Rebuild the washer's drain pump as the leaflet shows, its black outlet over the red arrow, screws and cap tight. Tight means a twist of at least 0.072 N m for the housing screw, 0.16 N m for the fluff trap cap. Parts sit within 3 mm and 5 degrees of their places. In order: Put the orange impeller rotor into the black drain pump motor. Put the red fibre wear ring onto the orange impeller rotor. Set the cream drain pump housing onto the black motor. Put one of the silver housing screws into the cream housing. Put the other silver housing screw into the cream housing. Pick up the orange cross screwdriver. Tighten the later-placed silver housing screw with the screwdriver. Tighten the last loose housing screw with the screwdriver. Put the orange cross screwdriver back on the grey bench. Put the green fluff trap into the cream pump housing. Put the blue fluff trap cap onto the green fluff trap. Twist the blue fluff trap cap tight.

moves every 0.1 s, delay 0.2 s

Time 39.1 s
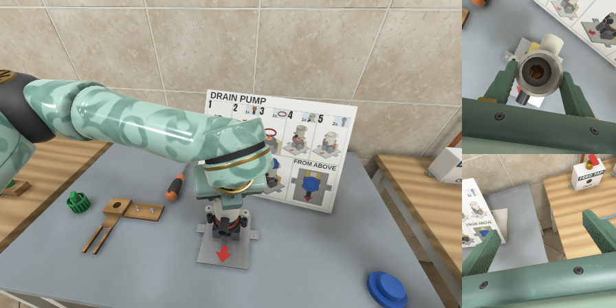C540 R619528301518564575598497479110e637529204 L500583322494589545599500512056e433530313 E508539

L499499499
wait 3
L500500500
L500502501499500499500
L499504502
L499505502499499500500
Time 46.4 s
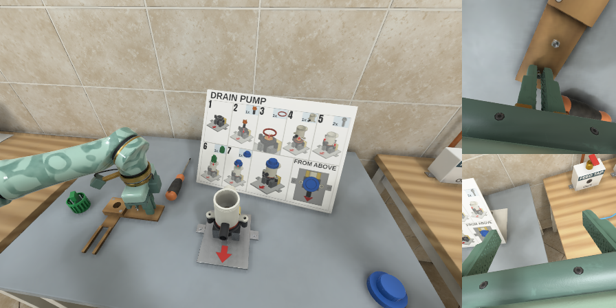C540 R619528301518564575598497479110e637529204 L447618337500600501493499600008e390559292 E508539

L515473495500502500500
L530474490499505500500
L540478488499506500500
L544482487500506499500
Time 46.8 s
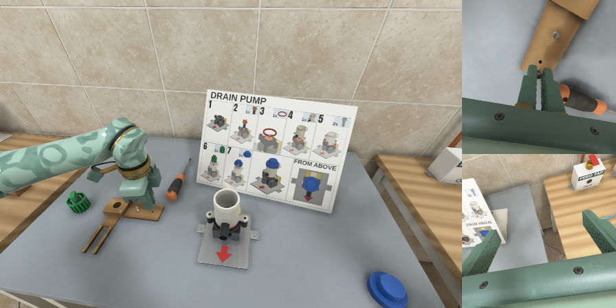C540 R619528301518564575598497479110e638529204 L451609336500600501495499600008e393555296 E508539

L545484485500506499500
L545484485500506499500
L544484486500507499500
L541485487499506500500
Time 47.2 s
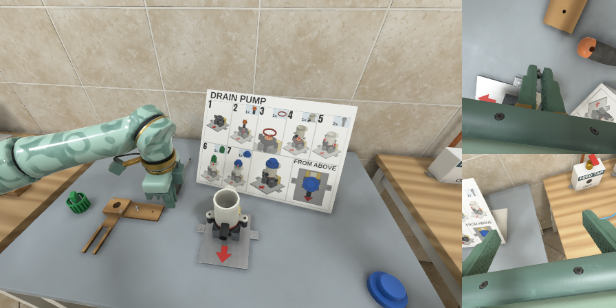C540 R619528301518564575598497479110e637529204 L473600329500600500506500600008e405553304 E508539

L532489489499504500500
L522492492500503499500
L510496497
L502499499
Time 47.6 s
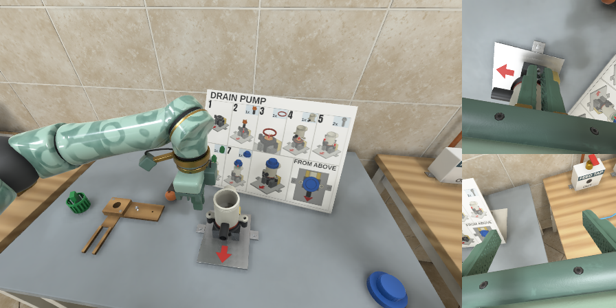C540 R619528301518564575598497479110e637529204 L487595324500600500513500599008e417551310 E508539

L500500500500500500500
hold
hold
L500502499
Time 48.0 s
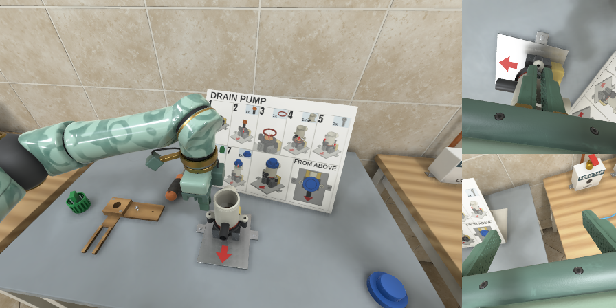C540 R619528301518564575598497479110e637529204 L488595324500600500513500599008e418551310 E508539

L500504499
L501505499
L501505499499500500500
L501505499
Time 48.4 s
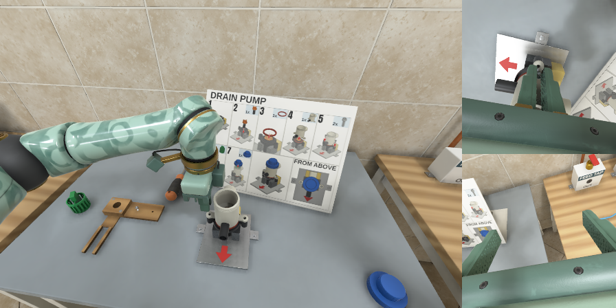C540 R619528301518564575598497479110e637529204 L488596324500600500513500599008e418552310 E508539

L501505500
L501505500
L500505499
L500505499
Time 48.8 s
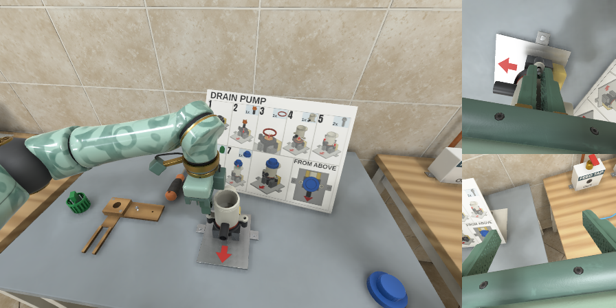C540 R619528301518564575598497479110e637529204 L489599324500600499513501599008e418553310 E508539

L500505499
L500505500
L500505500
L500505500
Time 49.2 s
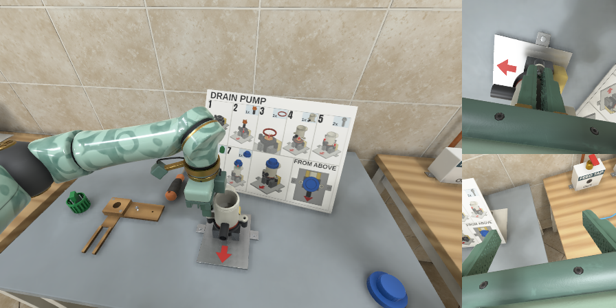C540 R619528301518564575598497479110e637529204 L489601324500600499513501599008e418555310 E508539

L499505499
L499504499
L500500500
hold
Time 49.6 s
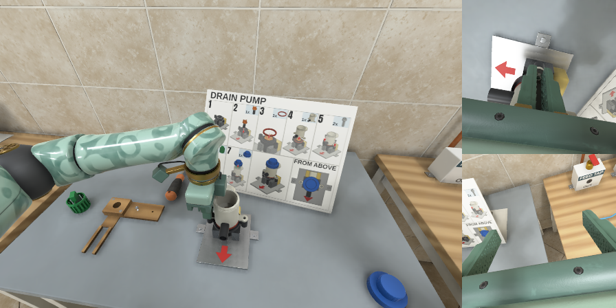C540 R619528301518564575598497480110e637529204 L489603324501600499513501599008e418556310 E508539

hold
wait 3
L500500499500500500511
hold
hold
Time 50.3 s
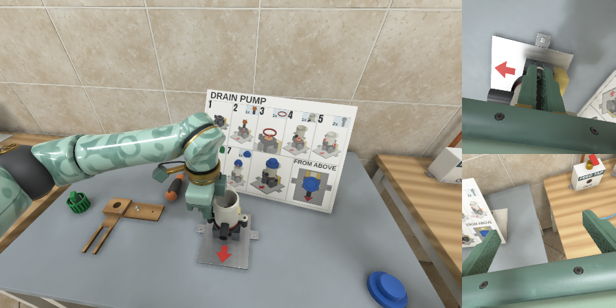C540 R619528301518564575598497479110e637529204 L489603324500600499513501599016e418556310 E508539

hold
L499498500500500500511
L498489500500502500500
L497480501500505500500
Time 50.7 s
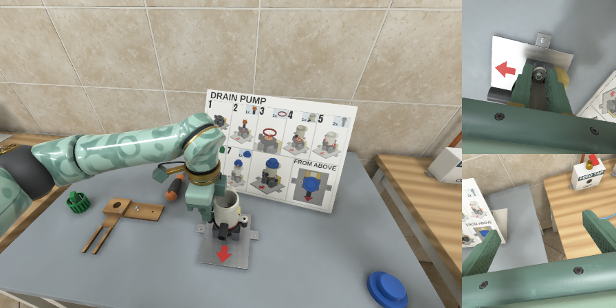C540 R619528301518564575598497479110e637529204 L489603324500600499513501599030e418556310 E508539

L488484504500517500500
L478495506500530500500
L473502507500536500500
L473505507500537500500
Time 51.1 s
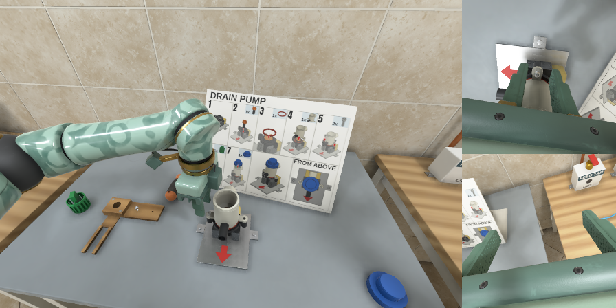C540 R619528301518564575598497480110e637529204 L484597325500600499538501592030e413550309 E508539

L473506507499538500500
L473505507499538500500
L473505507500538499500
L473505507500538499500
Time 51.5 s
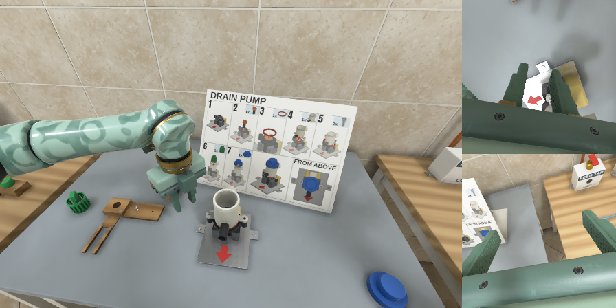C540 R619528301518564575598497480110e637529204 L472600329499600498582501557030e404546305 E508539

L473506507500538500500
L473506507500538500500
L473505507500539499500
L474505506500538499500
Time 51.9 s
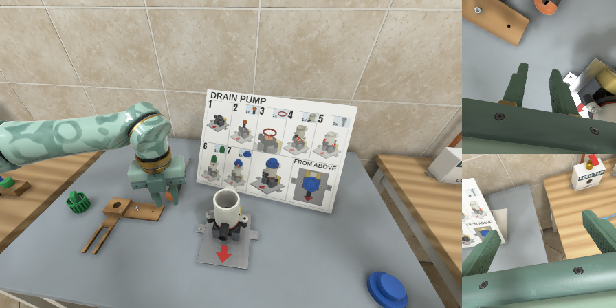C540 R619528301518564575598497480110e637529204 L458603332499600499600500494030e396544299 E508539

L474505507500538500500
L473505507500538500500
L473506507500538500500
L473506507500538500500
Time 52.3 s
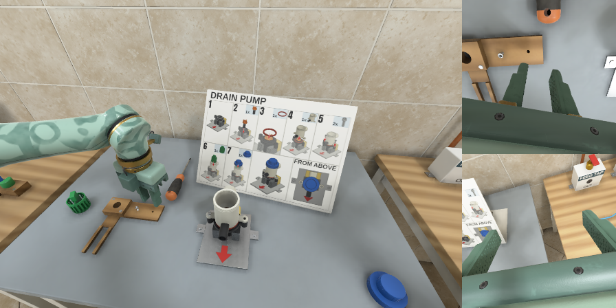C540 R619528301518564575598497480110e637529204 L448605335500600499584500446030e389542294 E508539

L474506507500537499500
L475508506500535499500
L483513504500524500500
L492517502500512500500
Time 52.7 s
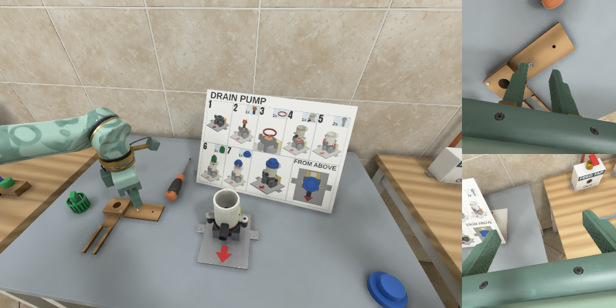C540 R619528301518564575598497480110e637529204 L437608338500600500543500409030e385541290 E508539

L497512500
L499504500
L500500500501500500500
hold
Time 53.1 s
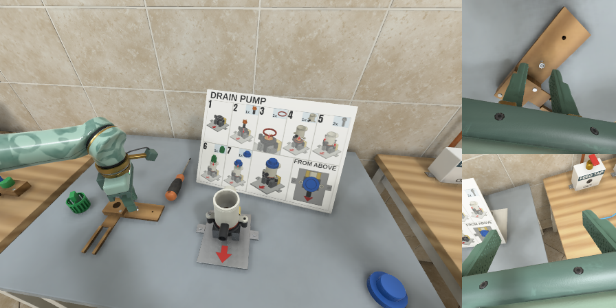C540 R619528301518564575598497480110e637529203 L434613339500600499533499405030e384543289 E508539

hold
L503503499
L506507499
L506510499
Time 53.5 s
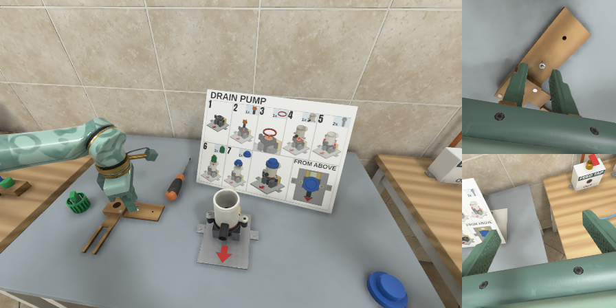C540 R619528301518564575598497479110e637529204 L435614339500600500532500405030e385543289 E508539

L503510499
L501506499
hold
hold
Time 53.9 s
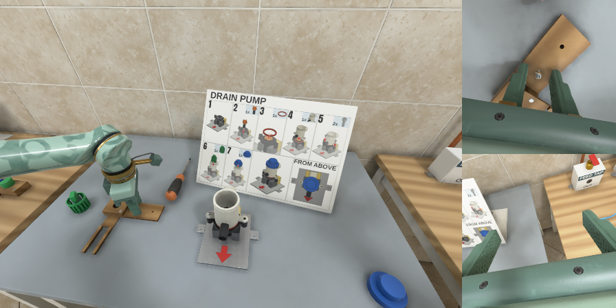C540 R619528301518564575598497479110e637529203 L437618339500600500533500405030e386545290 E508539

L500499500500500500470
hold
hold
hold
hold
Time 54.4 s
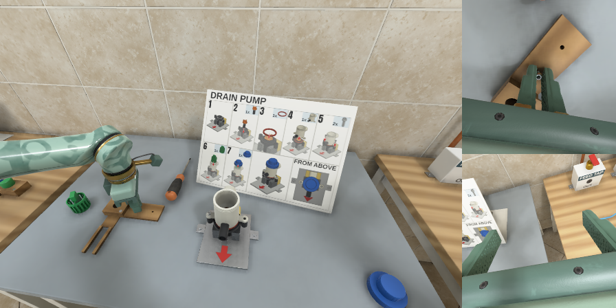C540 R619528301518564575598497479110e637529204 L437618339500600500533500405008e386545291 E508539

hold
L500489499
L503477499500501500500
L515469497500502500500
L528466493500504501500
L536467491500506501500
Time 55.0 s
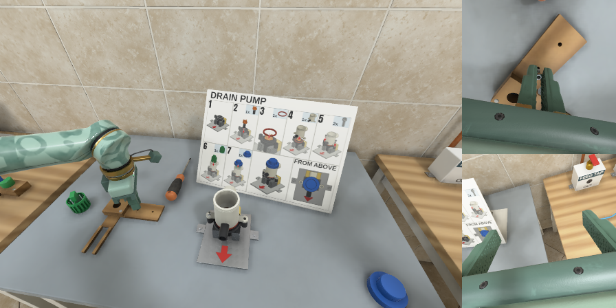C540 R619528301518564575598497479110e638529204 L438611339500600500532500405008e386542291 E508539

L541470490500506500500
L542471490500506499500
L542472490499506499500
L542472489499506500500
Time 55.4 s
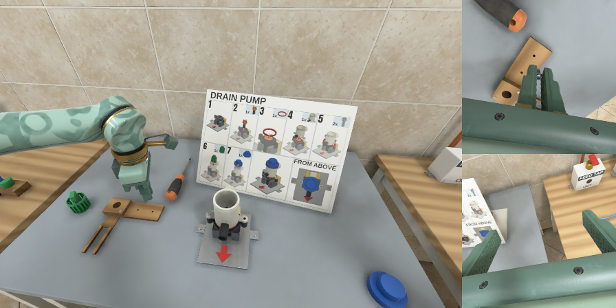C540 R619528301518564575598497479110e637529204 L454597334499600501524501403008e394535298 E508539

L542471490500506500500
L542471490500506499500
L542471490500506499500
L542471490500506500500
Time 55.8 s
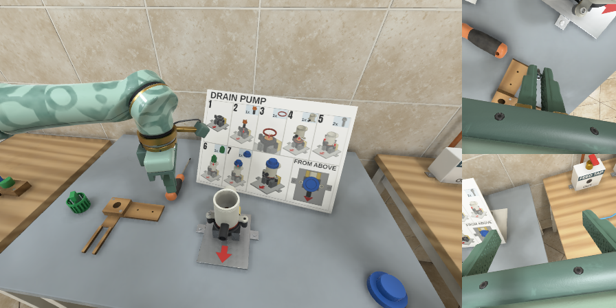C540 R619528301518564575598497479110e637529204 L473585330499600500514501401008e407529305 E508539

L542472490500506500500
L543472490500506499500
L543475489500507499500
L544488489500508500500
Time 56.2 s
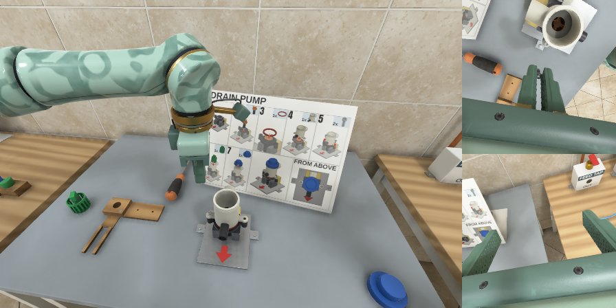C540 R619528301518564575598497479110e637529204 L491572325499600500505500400008e424521309 E508539

L542504489500508500500
L530526492500507499500
L516542496500506499500
L505549498500504499500
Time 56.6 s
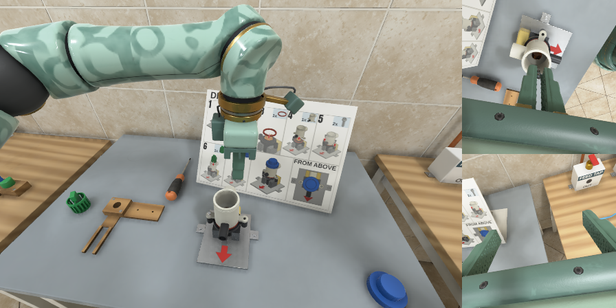C540 R619528301518564575598497479110e637529204 L511572321499600500492500400008e439521312 E508539

L500547499500503499500
L499537499
L499525499500501500500
L499512500501501500500
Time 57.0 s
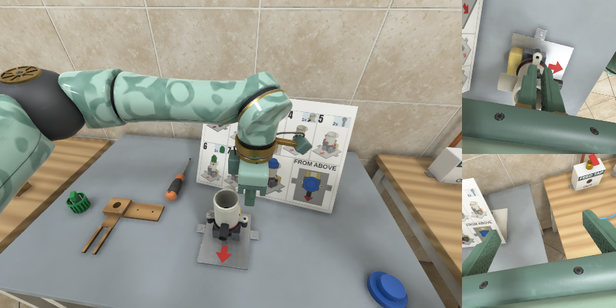C540 R619528301518564575598497479110e637529203 L513590320499600500488500401008e441532314 E508539

hold
L500500500
hold
hold
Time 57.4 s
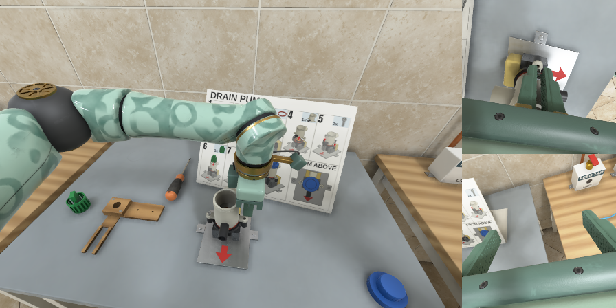C540 R619528301518564575598497479110e637529204 L513595320500600500487500401008e441534314 E508539

hold
L499500499
L498503499
L498505500
L498505500
L499505500
